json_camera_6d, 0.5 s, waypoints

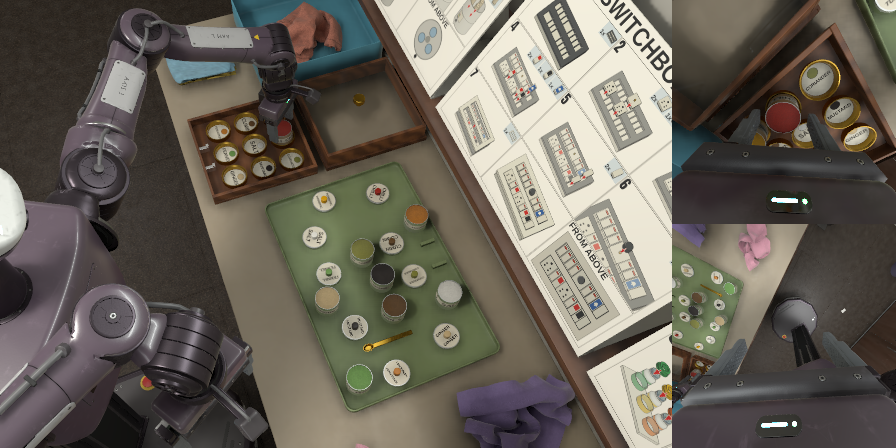R -155 229 828, -1 49 87, -58 71 -40, 110. L -132 -238 1575, -2 48 87, -42 79 -45, 68. Base. Camera 1327, 1 -49 -87
{"right": {"position": [-0.155, 0.229, 0.828], "rotation": [0.812, 0.515, -0.274, -0.583, 0.705, -0.404], "gripper": 0.110}, "left": {"position": [-0.132, -0.238, 1.575], "rotation": [0.909, 0.371, -0.190, -0.416, 0.792, -0.446], "gripper": 0.068}, "base": [0.000, 0.000, 0.000]}

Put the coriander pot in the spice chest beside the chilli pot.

{"right": {"position": [-0.155, 0.230, 0.827], "rotation": [0.812, 0.515, -0.274, -0.583, 0.706, -0.403], "gripper": 0.110}, "left": {"position": [-0.085, -0.185, 1.505], "rotation": [0.909, 0.372, -0.189, -0.417, 0.792, -0.445], "gripper": 0.068}, "base": [0.000, 0.000, 0.000]}
